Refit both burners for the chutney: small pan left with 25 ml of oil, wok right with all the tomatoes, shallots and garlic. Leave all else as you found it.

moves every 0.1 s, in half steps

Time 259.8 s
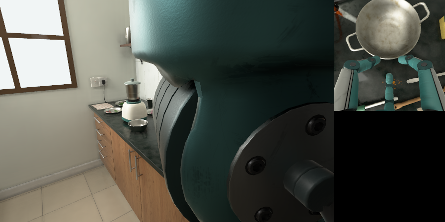C518 R639595317543589518491524403050t500467653i529517653m471517652e558585282

R503502503502494493500
R501502504501496496500
hold
R500500500499498498500
hold
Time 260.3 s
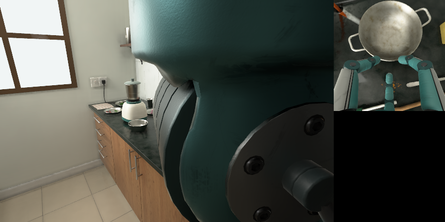C518 R639596318546587520495525403050t500467653i529517653m471517652e557586282

hold
R511518503
R525538508
R532550510500502500500
R532550510
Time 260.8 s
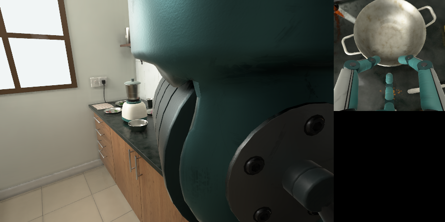C518 R644603319546587520495525403050t500467653i529517653m471517652e558585282

R525544508
R518532505
R511522503
R507512502
R503506503
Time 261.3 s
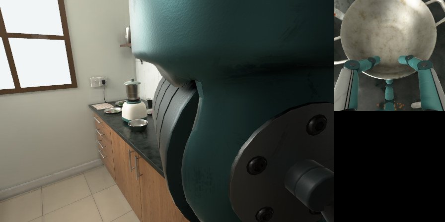C518 R648611321546587520495525403050t500467653i529517653m471517652e559585283

hold
R500500500
hold
hold
Rt500505500i495497500m504498500
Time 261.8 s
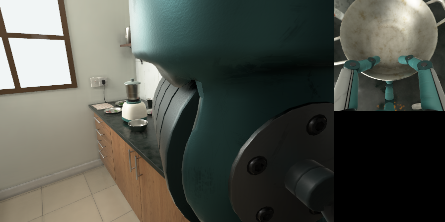C518 R649611321546587520495525403050t500467653i529517653m471517652e559585283

R498500499
R495502497t500505500m504498500
R495504497t500505500i495497500m504498500
R495504497t500505500i495497500m504498500
R493504498t500505500m504498500
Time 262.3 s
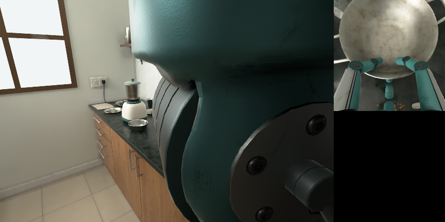C518 R648612321546587520495525403035t500475653i522513653m477513652e558585283

Rt500505500i495497500m504498500
R496502499t500505500i495497500m504498500
R498502499t500505500i495497500m504498500
R498502499t500505500i495497500m504498500
R498500499t500505500i495497500m504498500
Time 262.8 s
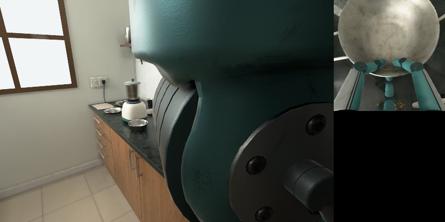C518 R647612320546587520495525403021t500482653i515509653m482510652e557586282

Rt500505500i495497500m504497500
Rt500505500i495497500m504497500
Rt500505500i495497500m504497500
Rt500505500i495497500m505497500
Rt500505500i494497499m505497500
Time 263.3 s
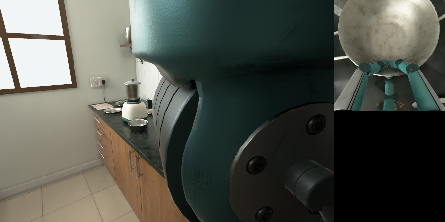C518 R646612320546587520495525403007t500489653i508505653m487507653e556586282

Rt500506499m500500499
Rt500505498i494496497m506496497
Rt500513492i483490488m518490489
Rt500520487i474485479m527484481
Rt500522485i472484475m530483477
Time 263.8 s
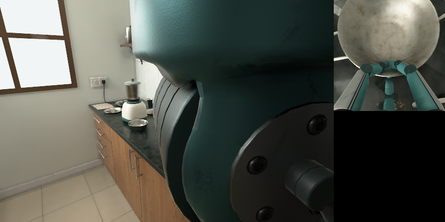C518 R646612320546587520495525403001t500493652i505503652m489506652e557586282

Rt500516490i479488483m523487484
Rt500514491i480489485m521488486
hold
hold
R500496500
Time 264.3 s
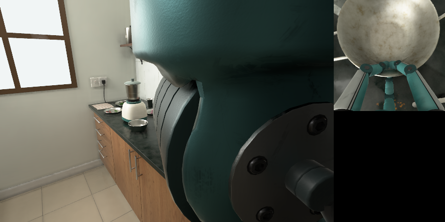C518 R646613320546587519495525403000t500493651i505503652m489506652e557586282

hold
hold
R500472500
R499444502
R493418514t500517490i478487483m524486483
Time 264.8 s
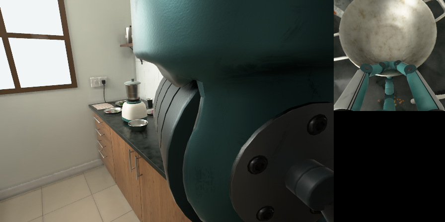C518 R646607320545587519494524403001t500493651i505503652m488507653e558585283

R487402528t500519488i475486480m527484480
R478406548503498497500t500521487i473484477m529483478
R470420564503498495500
R465432578t500521486
R464436582503498495500
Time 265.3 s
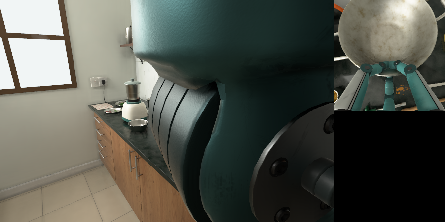C518 R640585334546587520495525403000t500493651i505503652m489506652e563581290

R464438580
R464438580503496495500
R464436580
R462440581504498493500
R461444585504498493500
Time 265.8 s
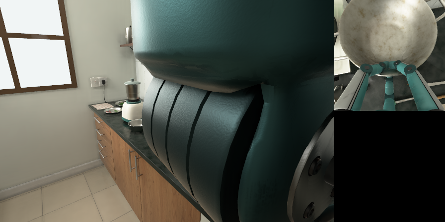C518 R631570356547585522498526404000t500493651i505503652m489506652e565575304

R460450588
R460458590503498495500
R459464592504496493500
R457472593
R457478593503498495500
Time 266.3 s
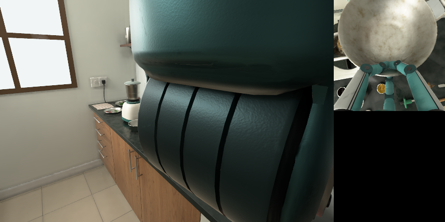C518 R620560381549584525501528404000t500493651i505503652m489506652e562568321

R455486595503498495500
R456490597
R456494597505498495500
R457494594505496495500
R459496586
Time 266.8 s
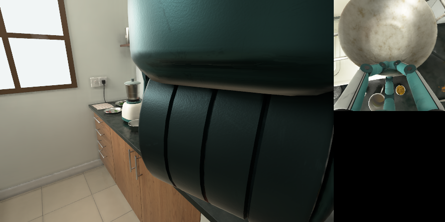C518 R609558407550583526503528404000t500493651i505503652m489506652e554561335

R464494574503498495500
R472496557
R482496540505498495500
R488496524
R493496514
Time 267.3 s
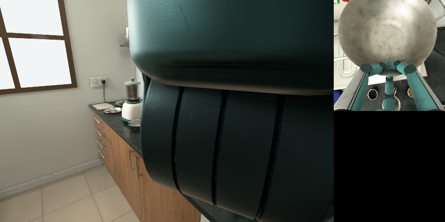C518 R602558422551582527505529404000t500493651i505503652m489506652e550555341

hold
R498494501
hold
hold
hold
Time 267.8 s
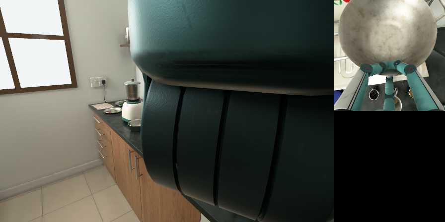C518 R602558423551582528505529405000t500493651i505503652m489506652e550555342

hold
R499496496
hold
hold
hold
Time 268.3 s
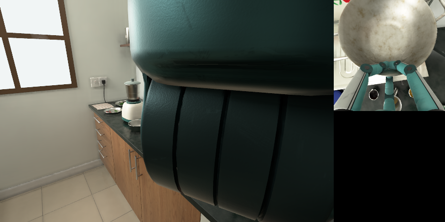C518 R602558423551582528505529405000t500493651i505503652m489506652e550555342

R502516499
R502534501
R502540501
R501530502
R500520500
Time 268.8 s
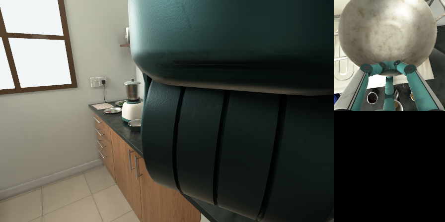C518 R603566423551582528505529405000t500493651i504503652m489506652e549558340

R499512498
R499504496
hold
hold
R498494501
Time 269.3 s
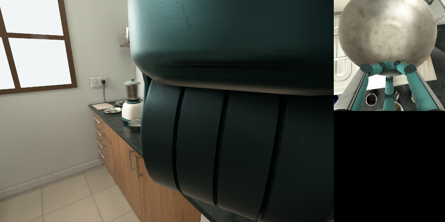C518 R603568423551582528505529405000t500493651i504503652m489506652e549559339

R498496501500500500500t500520487i474485478
Rt500510492i485491486m519489486
R502496499t500489499i506504497m499501496
Rt500482501i522513501m484509500
R502494499t500475502i524514502m482510500
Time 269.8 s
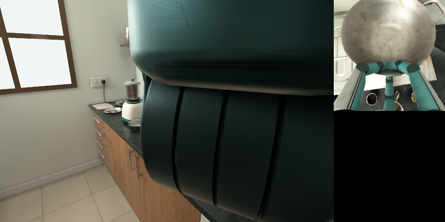C518 R603568424550582528505529404012t500485650i509505649m485509651e549558340

R504498499t500479502i523513503m482510501
R505500503t500489501i510506501m492505501
R505500503t500497500m498501500
R505498503
R504496501t500501500i499500500m502499500
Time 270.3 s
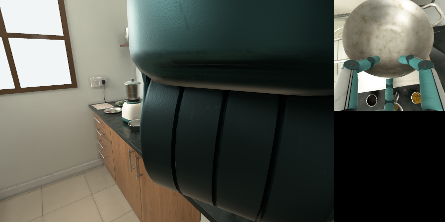C518 R605567424551582528505529405052t500466652i530517652m470517652e550557340

R502494499
R493482496
R485466492
R480456489
R478456489
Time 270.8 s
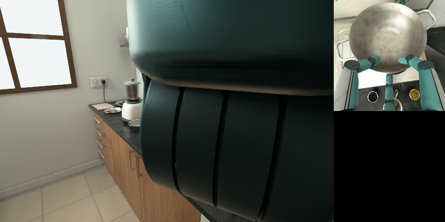C518 R602561423551582528505530405050t500467652i529517652m471517652e549556341

R481462491
R486470493
R491480496
R495488497
R498494499
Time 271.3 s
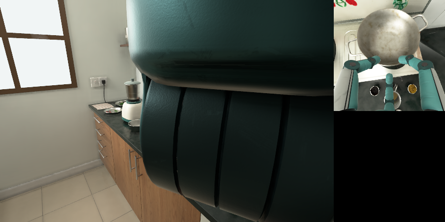C518 R599554421551582528505530405050t500467652i529517652m471517652e549554343

hold
hold
hold
hold
hold
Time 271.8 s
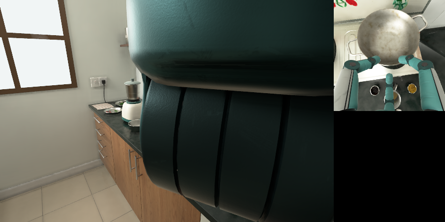C518 R599553421551582528505529405050t500467652i529517652m471517652e549554343

R500502500
hold
hold
hold
R500500500t500497501i502501501m498501501
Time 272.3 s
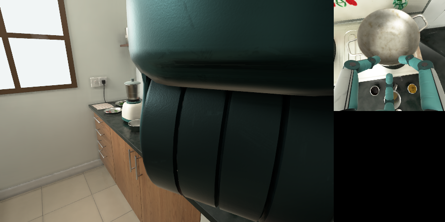C518 R599554421551582528505529405050t500467652i529517652m471517652e549554343

Rt500485504i512507504m487507504
Rt500470504i528516504m472516504
Rt500459500i538522500m462522500
Rt500464496i533519496m467519496
Rt500478496
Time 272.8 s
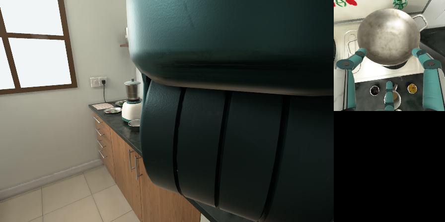C518 R599554421551582528505529405132t500426655i565537655m436537655e549554343

hold
Rt500496499
hold
Rt500499500
Rt500503500i499499500m501499500
